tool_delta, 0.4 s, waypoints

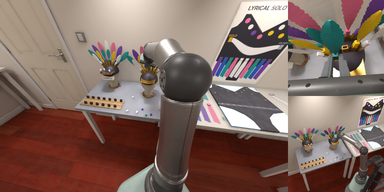R 28 293 696, -3 69 72, 95 25 -20, 12. Base. Head -27 40. Camera 612, 0 64 77, 100 0 0

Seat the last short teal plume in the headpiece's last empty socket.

R532523519494506486488 B500500500
